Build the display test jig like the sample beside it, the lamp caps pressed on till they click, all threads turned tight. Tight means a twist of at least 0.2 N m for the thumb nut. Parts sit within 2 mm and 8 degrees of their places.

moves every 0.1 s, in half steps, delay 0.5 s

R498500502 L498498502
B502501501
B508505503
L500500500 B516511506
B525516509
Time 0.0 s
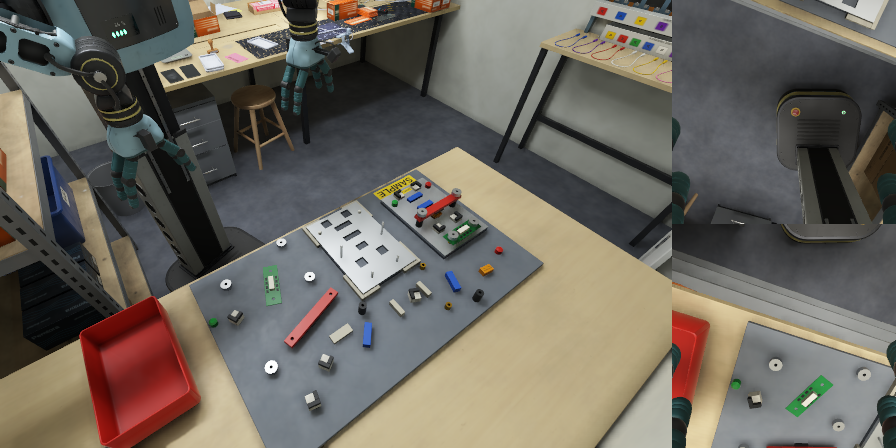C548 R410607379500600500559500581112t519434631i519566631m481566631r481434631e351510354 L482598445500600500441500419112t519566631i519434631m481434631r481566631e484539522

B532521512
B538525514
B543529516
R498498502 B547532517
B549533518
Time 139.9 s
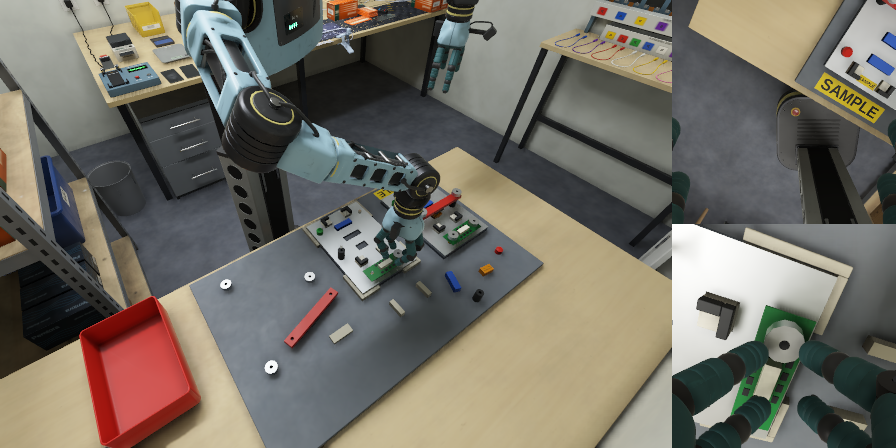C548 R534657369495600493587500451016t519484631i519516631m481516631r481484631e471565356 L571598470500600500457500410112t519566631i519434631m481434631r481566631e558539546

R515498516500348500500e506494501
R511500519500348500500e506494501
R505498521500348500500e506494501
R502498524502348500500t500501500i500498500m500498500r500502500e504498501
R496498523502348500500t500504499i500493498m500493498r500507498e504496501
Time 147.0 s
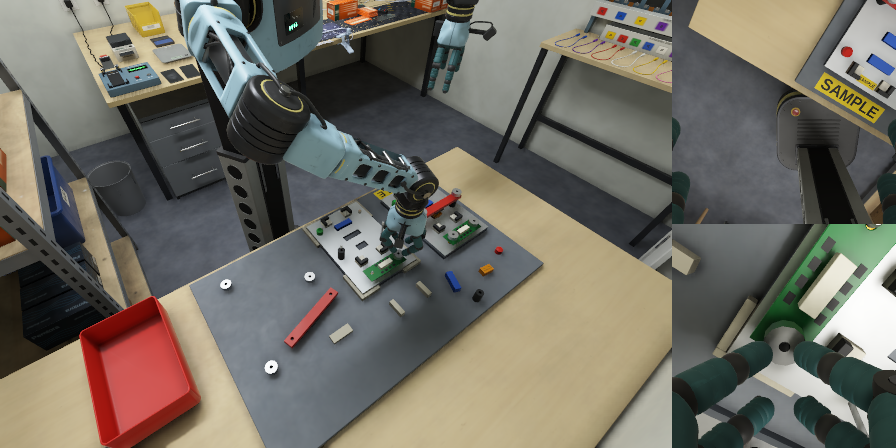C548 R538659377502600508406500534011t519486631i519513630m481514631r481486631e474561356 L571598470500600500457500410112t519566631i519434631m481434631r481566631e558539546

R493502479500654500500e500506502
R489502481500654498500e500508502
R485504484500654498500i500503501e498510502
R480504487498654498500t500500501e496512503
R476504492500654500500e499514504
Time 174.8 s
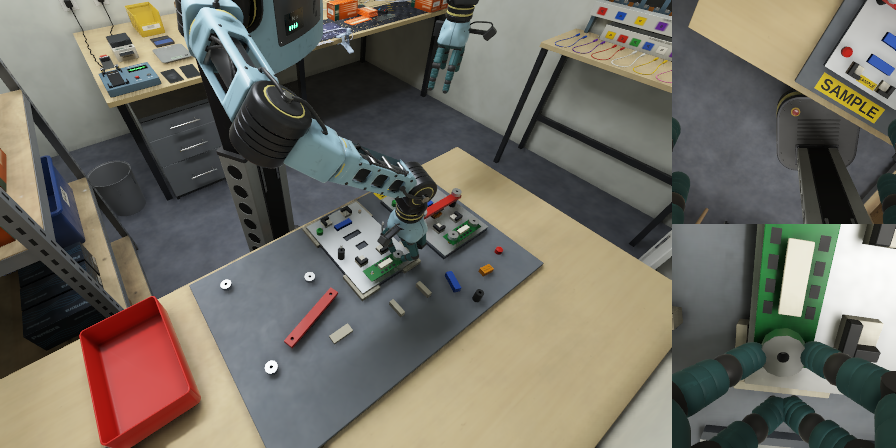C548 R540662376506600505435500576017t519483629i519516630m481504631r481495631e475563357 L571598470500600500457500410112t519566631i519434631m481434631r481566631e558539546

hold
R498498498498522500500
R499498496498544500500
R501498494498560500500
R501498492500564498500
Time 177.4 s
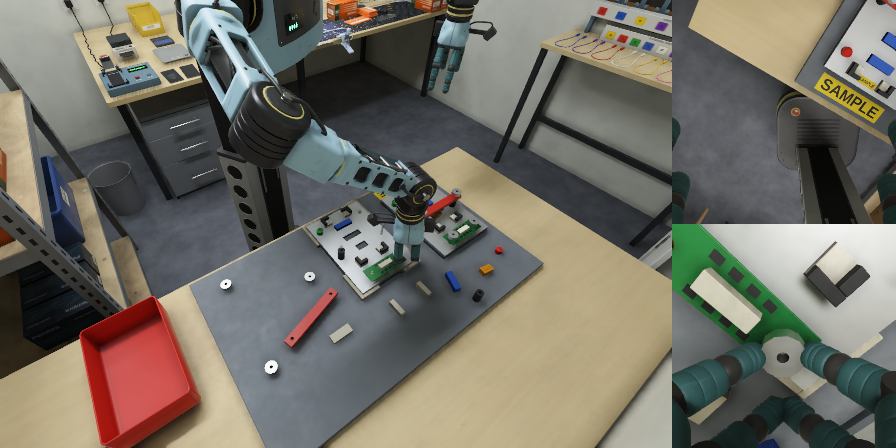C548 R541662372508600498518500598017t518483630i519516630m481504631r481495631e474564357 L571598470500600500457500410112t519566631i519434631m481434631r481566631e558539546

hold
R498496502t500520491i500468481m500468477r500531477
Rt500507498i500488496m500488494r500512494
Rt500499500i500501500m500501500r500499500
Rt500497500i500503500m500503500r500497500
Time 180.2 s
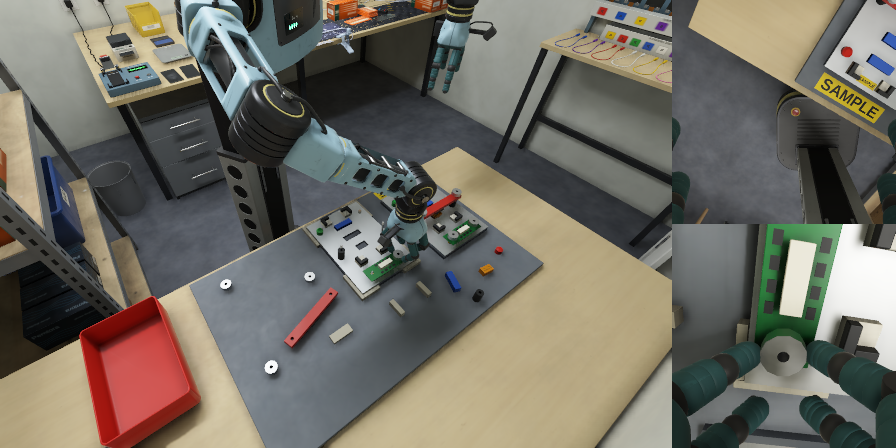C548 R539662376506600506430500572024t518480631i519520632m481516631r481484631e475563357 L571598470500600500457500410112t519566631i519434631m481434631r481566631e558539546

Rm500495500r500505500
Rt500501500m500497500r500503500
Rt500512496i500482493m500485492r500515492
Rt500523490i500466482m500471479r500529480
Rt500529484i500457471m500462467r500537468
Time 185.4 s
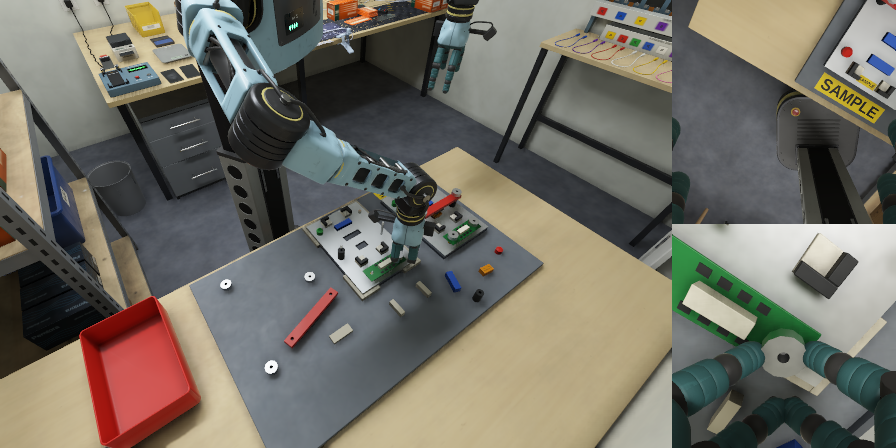C548 R540662371508600497535500594019t519482630i519517631m481505630r481495630e474564357 L571598470500600500457500410112t519566631i519434631m481434631r481566631e558539546

Rt500503500
R499500504500478500500t499501500i500498500m500499500r500501500
R500498510500440500500t499506499i500490498m500490497r500510497
R498498514500406500500t500502500i500496499m500497499r500503499e506494501
R497498519500386500500t500507498i500490497m500492497r500509497e506492501
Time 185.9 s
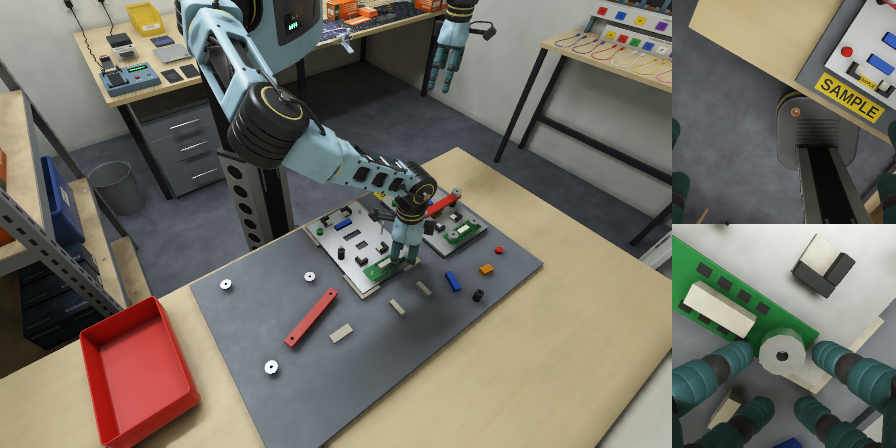C548 R540661371508600497535500594034t519474630i519524631m481517631r481483631e474564357 L571598470500600500457500410112t519566631i519434631m481434631r481566631e558539546

R495498519500380500500t500500501i500504501m500506501r500494501e511494502
R493500517500378500500e509496503
R490500516500376500500t500498501i500506502
R486498514500376500500i500503501
R488498512502398500500t500505500i500496501m500496501r500504501
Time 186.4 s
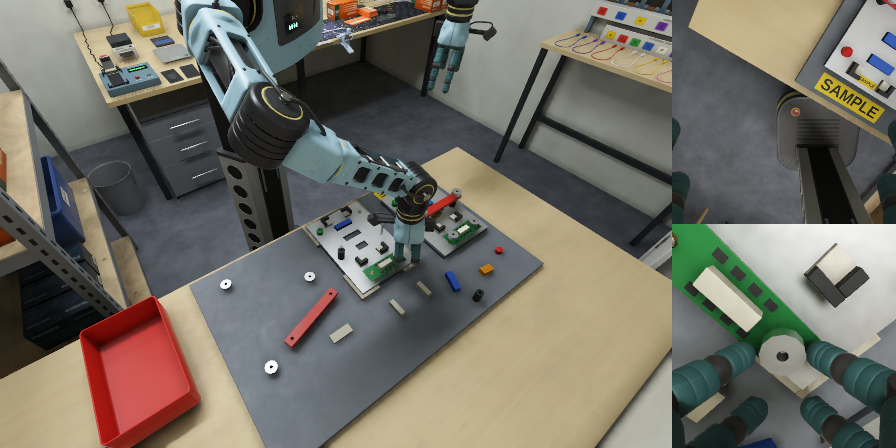C548 R540661372508600499509500600025t518478631i519519630m481516630r481484630e474564357 L571598470500600500457500410112t519566631i519434631m481434631r481566631e558539546

R491500507502436500500i500495500r500504501
Rt500505500i500494500r500504500
Rt500500499m500494500r500505500
Rt500499500i500499500m500494500r500506500
Ri500499499m500494500
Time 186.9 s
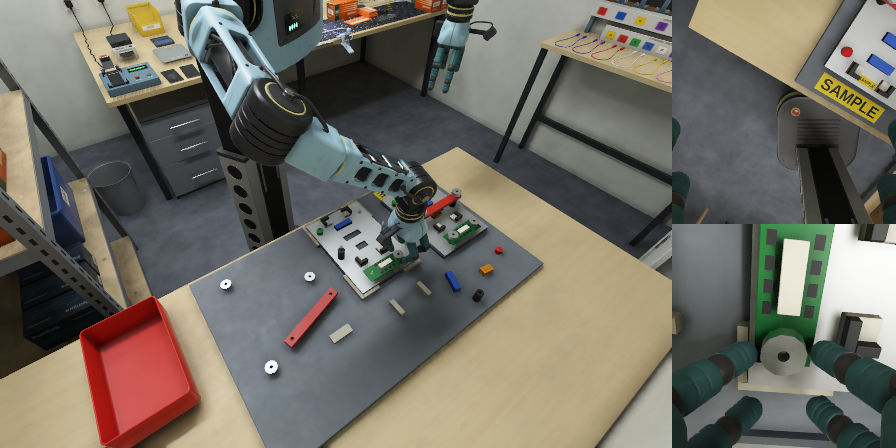C548 R539661376505600506428500570030t518477631i519523631m481522631r481478631e475563357 L571598470500600500457500410112t519566631i519434631m481434631r481566631e558539546

Rm500494500r500505500
R498500500m500494500r500506500
Rm500494500r500506500
Rm500494500r500506500
Rt500502500m500498500
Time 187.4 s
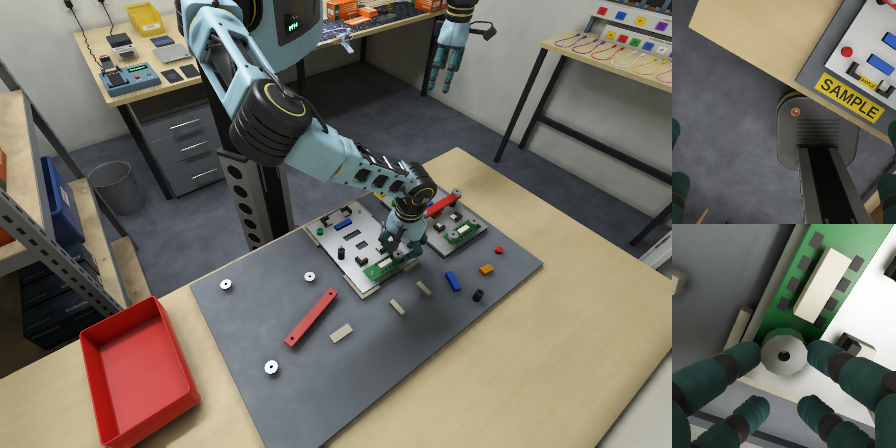C548 R538662377503600508412499547024t519480631i519520632m481515631r481484631e475563357 L571598470500600500457500410112t519566631i519434631m481434631r481566631e558539546

Rt500513495i500482493m500484491r500516491
Rt500523489i500467483m500470478r500530479
Rt500530483i500458472m500461466r500538467
R498498500500504500500t500528485m500463468r500536469
R498498498498512500500i500458472r500536469
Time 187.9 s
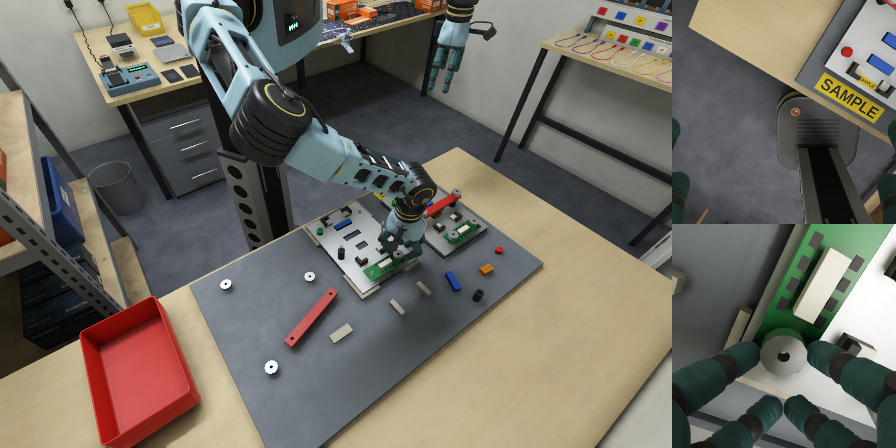C548 R538662377503600508412499547025t519479632i519520631m481507632r481492631e475563357 L571598470500600500457500410112t519566631i519434631m481434631r481566631e558539546

R497498496498522500500
R499498496498532498500i500459473
R499496496500532498500
R497496496500522500500
hold
hold
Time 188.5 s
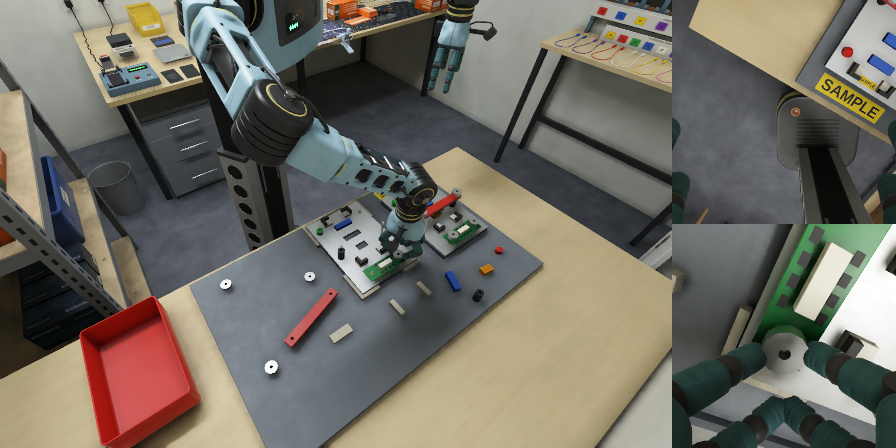C548 R539662377504600508413499549018t518484630i519517630m481504630r481495630e475563357 L571598470500600500457500410112t519566631i519434631m481434631r481566631e558539546

hold
Rt501521490i500468482m500470478r500529479
Rt500507497i500488495m500489494r500511494
R493494497t500499500i500501500m500501500r500499500
Rt500497500i500503500m500503500r500497500
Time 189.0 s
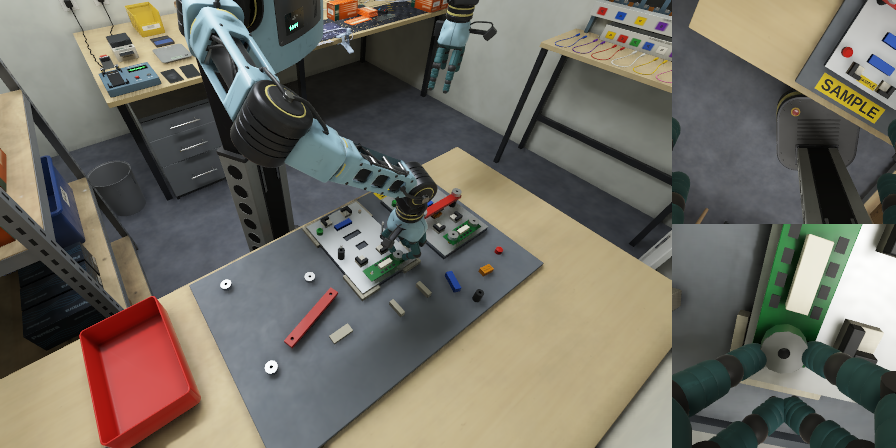C548 R539662377505600507422499563017t518484630i519517630m481504630r481495630e475563357 L571598470500600500457500410112t519566631i519434631m481434631r481566631e558539546

R496496499t500496500i500505500m500505500r500495500
Rt501492500i500508500m500516500r500485500
Rt501491500i500508500
Rt501496501i500502501r500488501
Rt500502501m500507500
R498498502500498500500i500496500m500502500
R496498503500488500500t500504500i500497500r500499500
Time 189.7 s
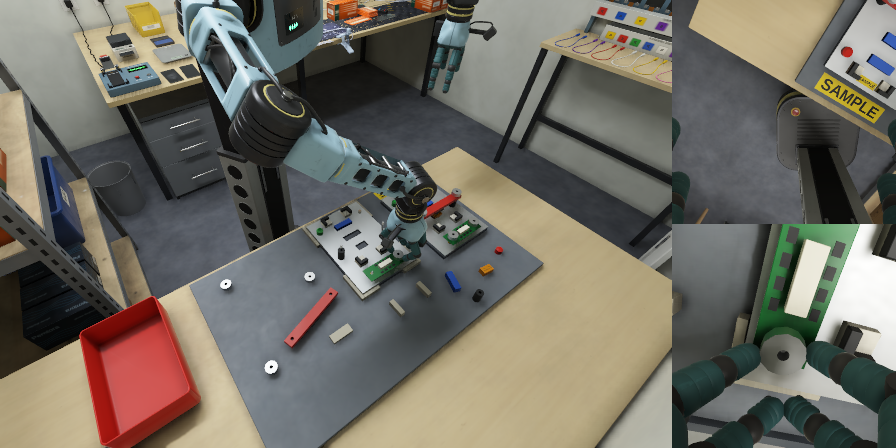C548 R539661376505600507423499564025t518479630i519520631m481508631r481492630e474563357 L571598470500600500457500410112t519566631i519434631m481434631r481566631e558539546

R496498503500480500500t500504499i500492498m500490498r500510498
R496500503500482498500t500505500i500495500m500495500r500505500
Ri500495500m500496500r500505500
Rt500504501i500502501m500497501r500504501
R498500500500498500500t500499500m500496500r500504500
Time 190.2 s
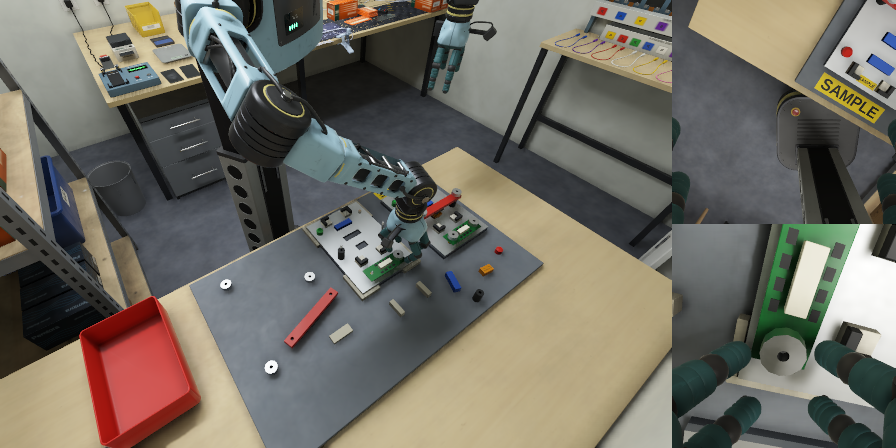C548 R539661376505600507423499564033t519475631i519524631m481523631r481478631e475563357 L571598470500600500457500410112t519566631i519434631m481434631r481566631e558539546

Rt500499500m500496500r500505500
Rm500495500r500505500
Rm500496500r500505500
Rm500496500r500505500
Rm500496500r500505500
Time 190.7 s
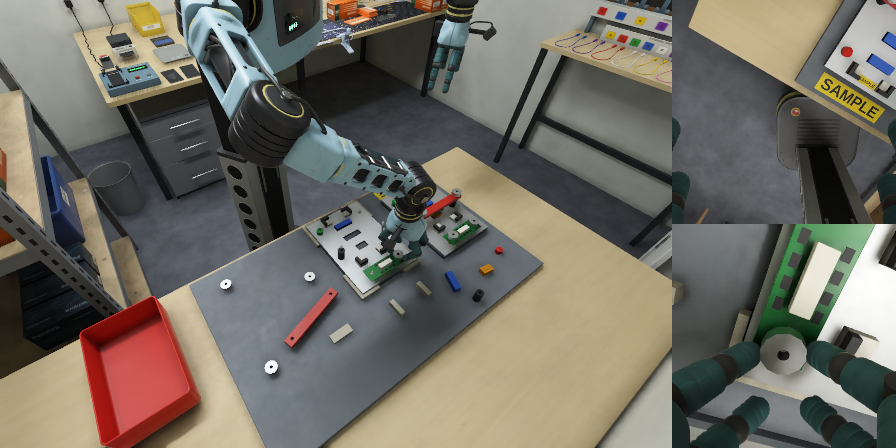C548 R539661377505600507417500556024t519480631i519520631m481517631r481483631e474563357 L571598470500600500457500410112t519566631i519434631m481434631r481566631e558539546

Rm500496500r500505500
Rm500496500r500504500
Rm500496500
Rt500508498i500488497m500490496r500510495
R498500500500502500500t500519492i500471487m500475484r500526483e507496503
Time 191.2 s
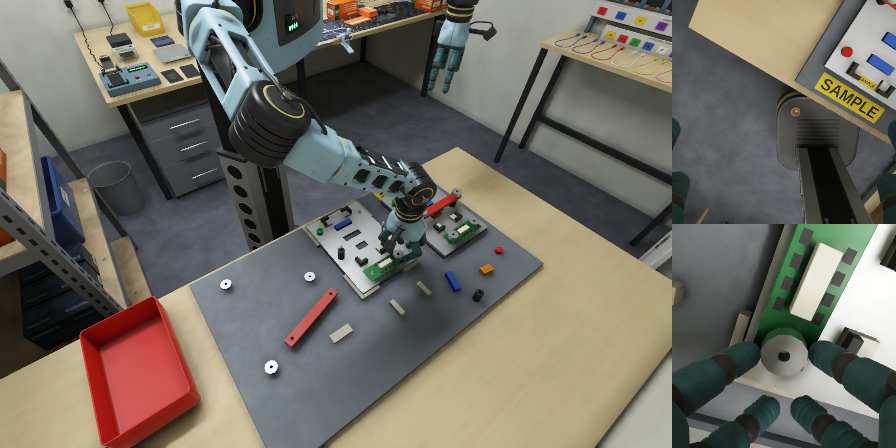C548 R539662376505600507417500555026t519479631i519522631m481511631r481490631e475563357 L571598470500600500457500410112t519566631i519434631m481434631r481566631e558539546

R498500500500508500500t500502500i500498500m500497500r500502500
R500498498500516500500t500510496i500484493m500483491r500517491
R500498498500528500500t500520491i500469483m500470480r500531479
R502498498500534500500t500529485i500458473m500461467r500540466
R500498498498528500500t500528485
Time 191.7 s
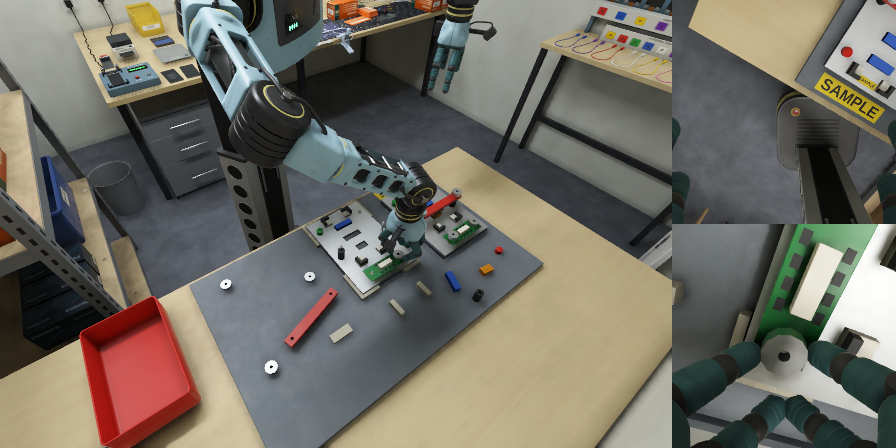C548 R539662376505600507417500556022t519481631i519519631m481507631r481495631e475563357 L571598470500600500457500410112t519566631i519434631m481434631r481566631e558539546

Ri500460474
hold
hold
hold
R498498498500520500500
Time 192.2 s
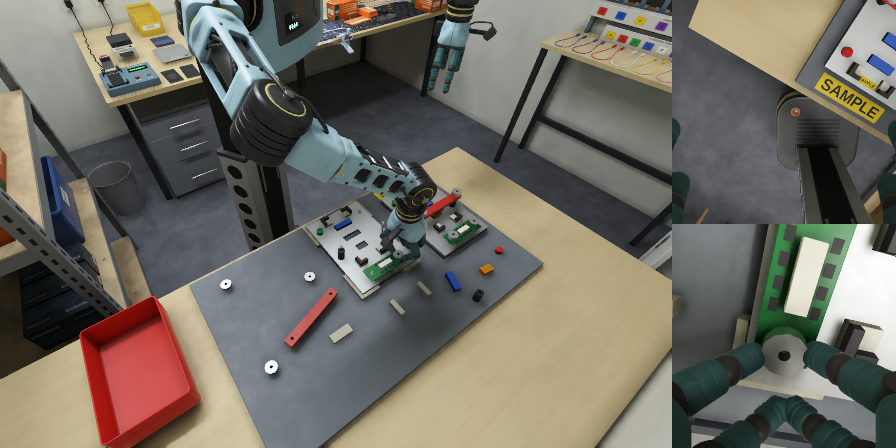C548 R539662376506600507427500568018t518483630i519517630m481506631r481496631e475563357 L571598470500600500457500410112t519566631i519434631m481434631r481566631e558539546

R499498496500540500500
R501498494500556500500
R503498493500558500500
R501498496500544500500e504498501
hold
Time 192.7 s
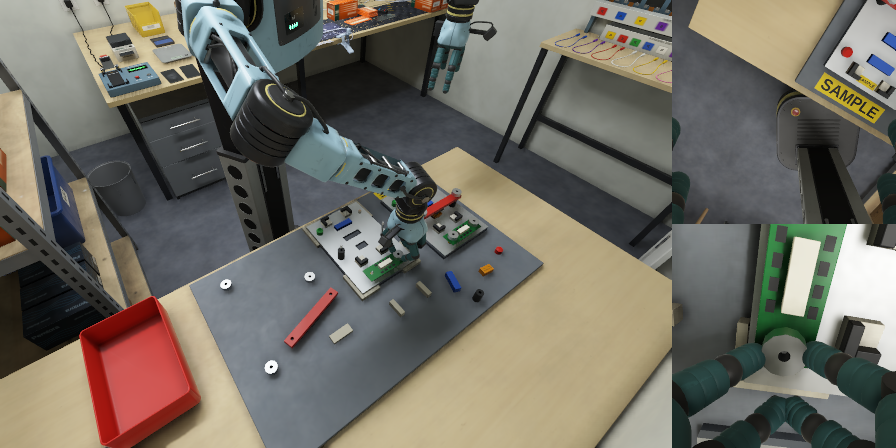C548 R539662376506600506430500571018t518483630i519517630m481505630r481496631e475563357 L571598470500600500457500410112t519566631i519434631m481434631r481566631e558539546

hold
hold
hold
hold
hold
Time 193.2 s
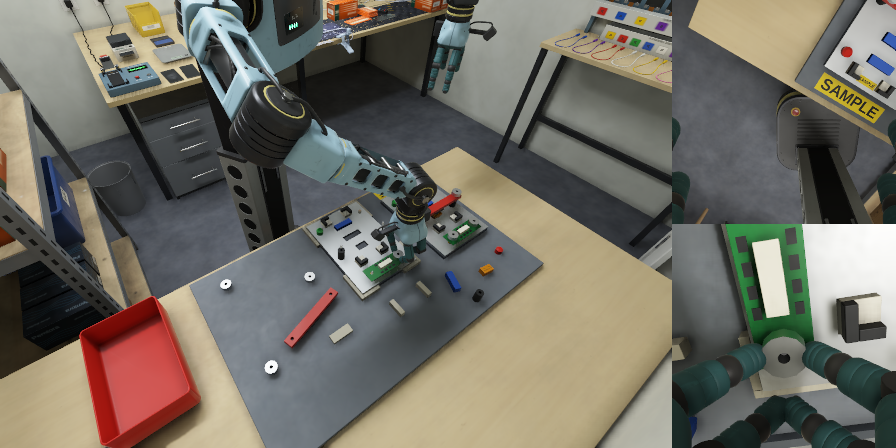C548 R540662374507600504458500591017t518483630i519517630m481505630r481496631e475563357 L571598470500600500457500410112t519566631i519434631m481434631r481566631e558539546

R498496502
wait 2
R498496500500518500500
R500496498500534500500
R499496496498546500500
R499496496498548500500
R500496498500536500500
hold
Ri499461474
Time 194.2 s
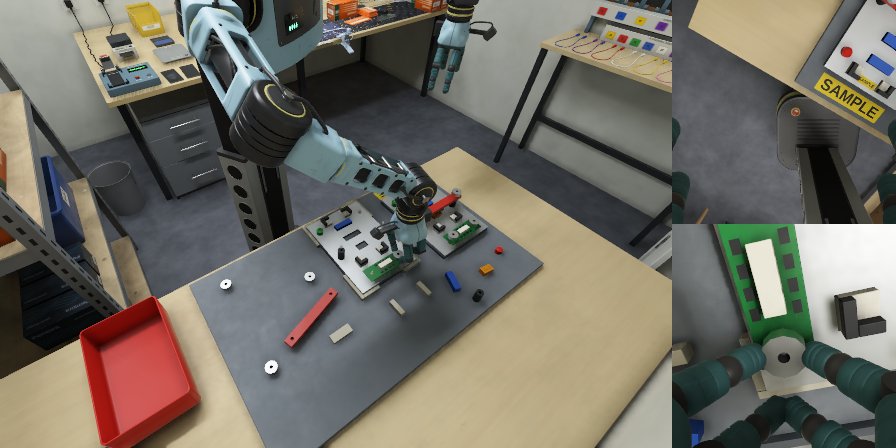C548 R540662374507600503464499593017t518483630i519517630m481505630r481496631e475563357 L571598470500600500457500410112t519566631i519434631m481434631r481566631e558539546

Rt501526486i499461474
Ri499461474
Ri499461474
R498496500498516500500i498461474
R497496496498544500500i498461474
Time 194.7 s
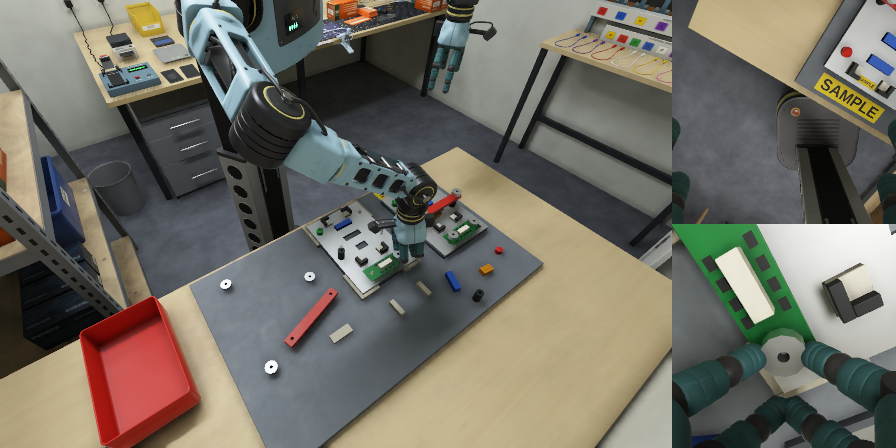C548 R541662373508600502488499599017t518483630i519517630m481505630r481496631e474564357 L571598470500600500457500410112t519566631i519434631m481434631r481566631e558539546

R497496494498554500500i498461474
R497496496500542500500i498461474
Ri498461474
Ri498461474
Ri498461474
Ri498461474
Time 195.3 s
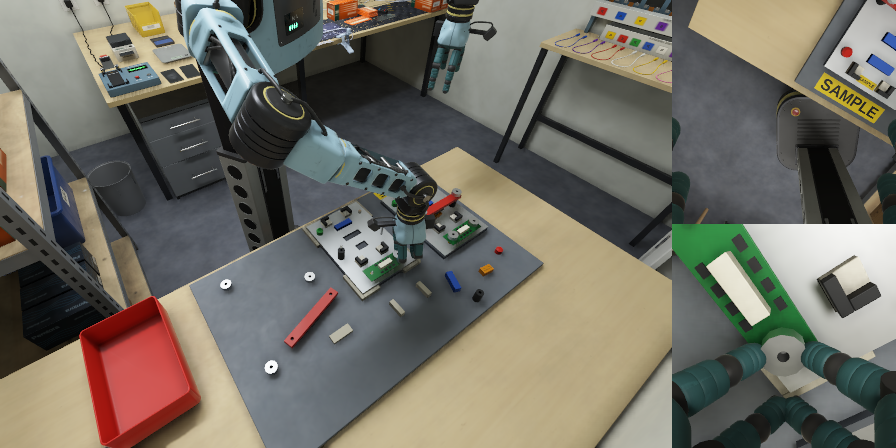C548 R541662373508600500501500600017t518483630i519516630m481505630r481496631e474564357 L571598470500600500457500410112t519566631i519434631m481434631r481566631e558539546

R496496503500504500500i498461474
R496496501500520500500i498461474e504496501
R496496499498534500500i498461474
R496496499498532500500i498461474
Ri498461474
Ri498461474
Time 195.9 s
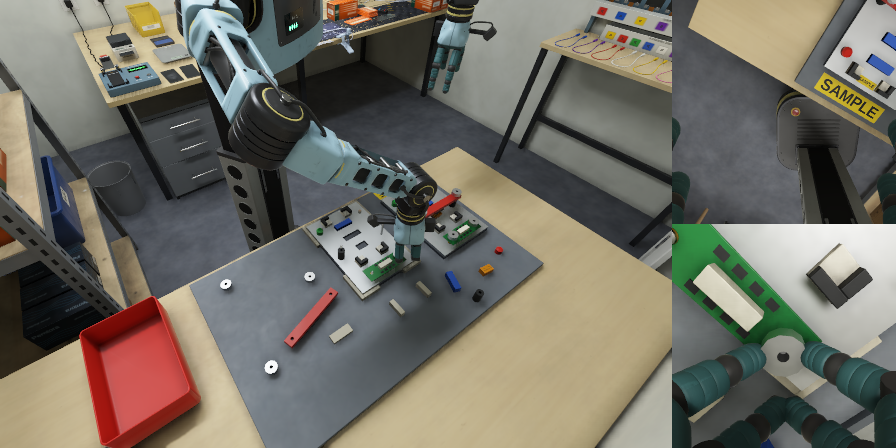C548 R541662372508600499515500599017t518483630i519516630m481505630r481496631e474564357 L571598470500600500457500410112t519566631i519434631m481434631r481566631e558539546

R498496502500504500500i498461474
Ri498461474
Ri498461474
Rt501514494i499478490m500478487r500522486
Rt500499500i500500499m500501500r500501500
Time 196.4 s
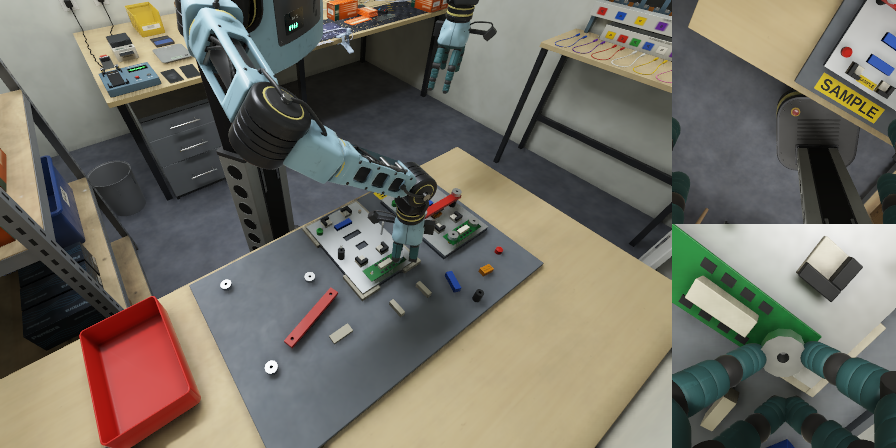C548 R540662371508600497530500595017t518483630i519516630m481505630r481496631e474564357 L571598470500600500457500410112t519566631i519434631m481434631r481566631e558539546

R498494502t500498500i500502500m500502500r500498500
Rt500496500i500504500m500504500r500496500
Rt500493500i500508500m500512499r500487499
Rt501491501i500508501m500514500r500483500
Rt501494501i500504501m500513500r500485500
Rt501501501i500500501
Rt500504500
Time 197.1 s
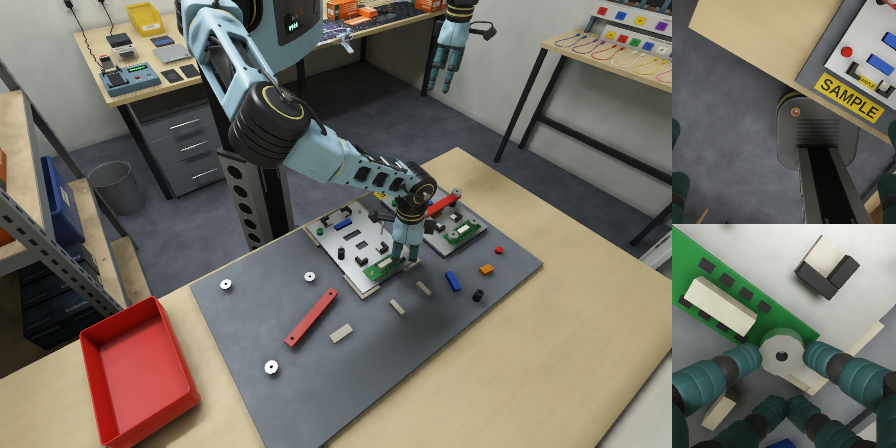C548 R541661371508600497531500595022t518480630i519518630m481508631r481494632e474564357 L571598470500600500457500410112t519566631i519434631m481434631r481566631e558539546

hold
hold
R496500501
hold
hold
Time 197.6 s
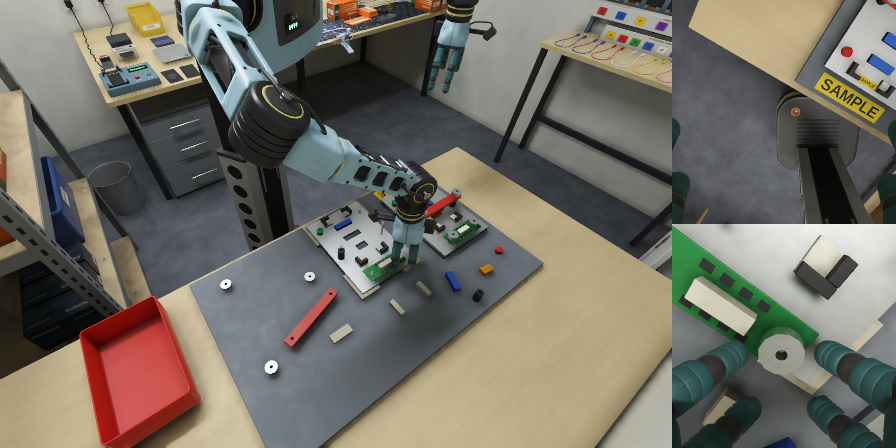C548 R540661371508600497531500595035t519474631i519524631m481522631r481478631e474564357 L571598470500600500457500410112t519566631i519434631m481434631r481566631e558539546

hold
R499498506500458500500i500498500m500499500r500501500
R500498512500414500500t500503499i500493498m500494498r500507498
R499498518500384500500t500499500i500499500m500499500r500501500e506494501
R495498519502372500500t500501500e506494501
R493498519502370500500t500500501e506494501
R489498518500368500500i500502500e507498503
R486500516500368500500e505498503
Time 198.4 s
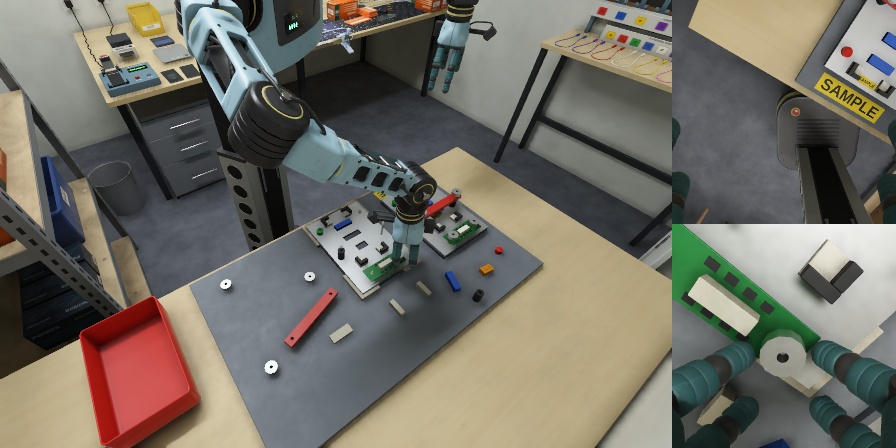C548 R540661372508600498520500598030t518476631i519523631m481523631r481477631e474564357 L571598470500600500457500410112t519566631i519434631m481434631r481566631e558539546

R484500513500374500500t500505500i500495500m500496500r500505500e505500503
R487500508502410500500i500495500e507502503
R493500505500450500500t500505500m500496500r500505500
Rt500499500i500495500m500496500r500505500
Rt500499500i500499500m500496500r500505500
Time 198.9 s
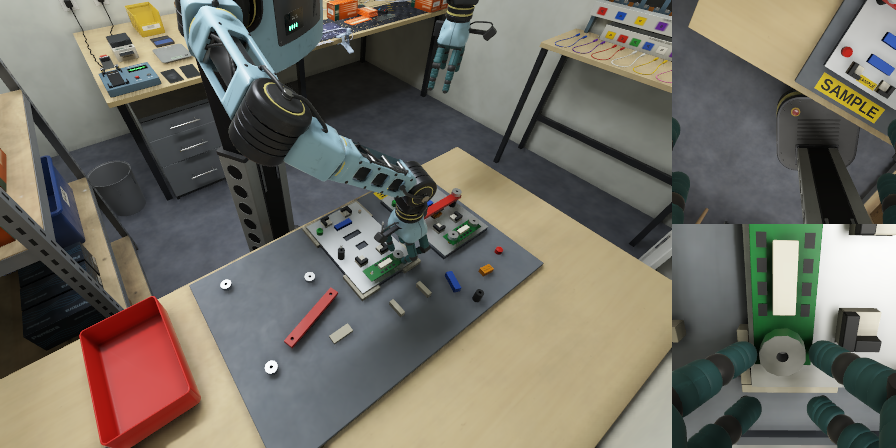C548 R539661376506600506434500575029t518477631i519522631m481522631r481478631e475562356 L571598470500600500457500410112t519566631i519434631m481434631r481566631e558539546

Rm500496501r500505500
Rm500496501r500505500
Rm500495500r500505500
Rm500494500r500505500
Rm500494500r500505500
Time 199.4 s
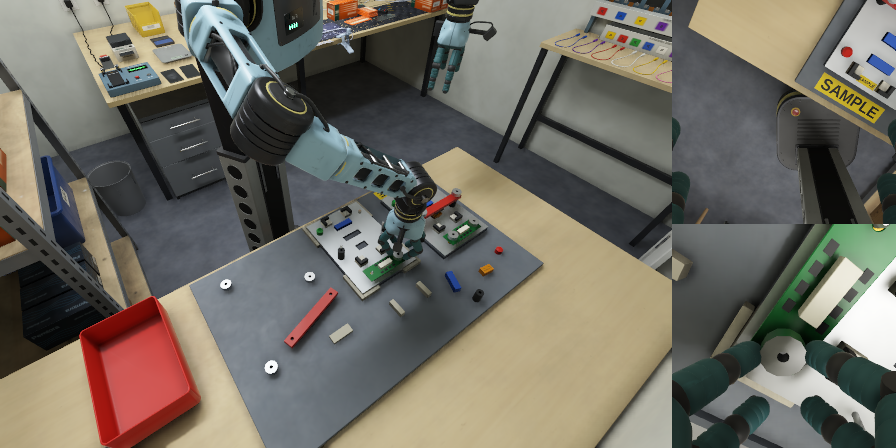C548 R537662377502600508406499534022t518480632i519518632m481517631r481484631e475562357 L571598470500600500457500410112t519566631i519434631m481434631r481566631e558539546

Rm500494500r500505500
Rm500494500r500504500
Rt500512496i500483493m500485492r500515492
Rt500523490i500467483m500471480r500529480
R498500500500502500500t500530484i500457471m500462467r500538467
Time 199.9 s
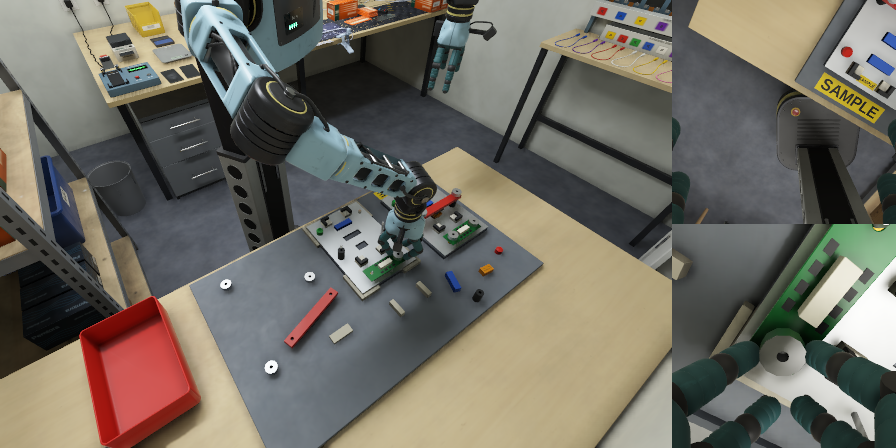C548 R537662377502600508406499534023t518479631i519519632m481511631r481491631e475562357 L571598470500600500457500410112t519566631i519434631m481434631r481566631e558539546

R500498500500508500500i500459472m500463469r500537469
R500498500500516500500i500458471
R502498500500528498500
R502498500500534498500
R502498500500528498500
hold
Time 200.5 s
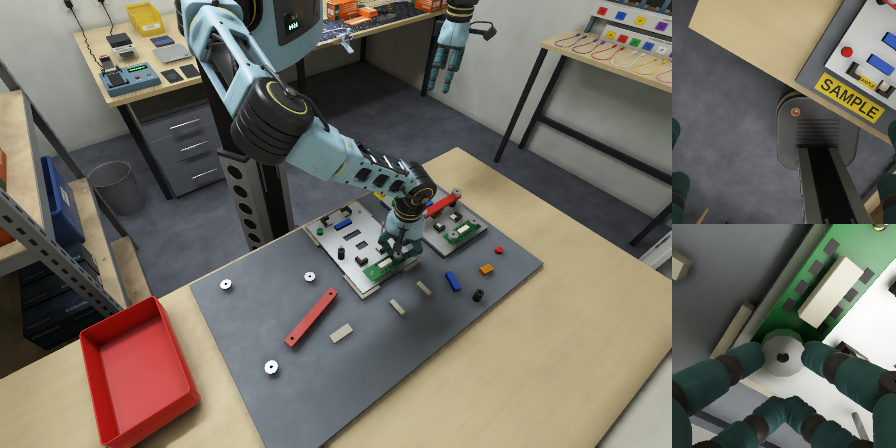C548 R538662377502600508406499535017t518483630i519516631m481505630r481496630e475562357 L571598470500600500457500410112t519566631i519434631m481434631r481566631e558539546

hold
hold
R498498500500502500500
hold
hold
